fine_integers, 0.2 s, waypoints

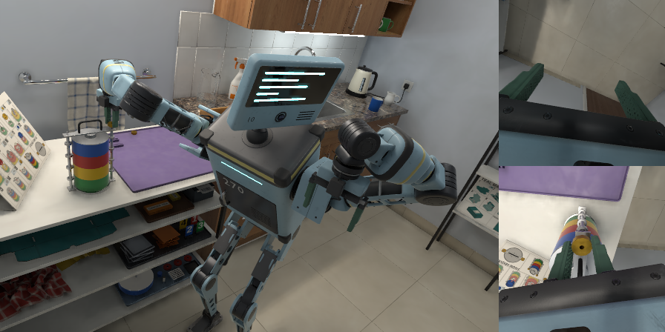R 240 -569 270, 0 0 -100, -6 100 0, 29. L 305 342 425, 0 0 -100, 0 100 0, 110. Base. Camera 1034 492 921, -76 -41 -50, -56 80 20
24000,-56884,27024,-896,31395,-32,2893,30473,34167,42535,-11,-31400,14,11000,0,0,0

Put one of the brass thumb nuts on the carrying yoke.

24000,-56883,26524,-888,31397,-41,0,30404,34151,42525,-6,-31409,26,11000,-72,16,0
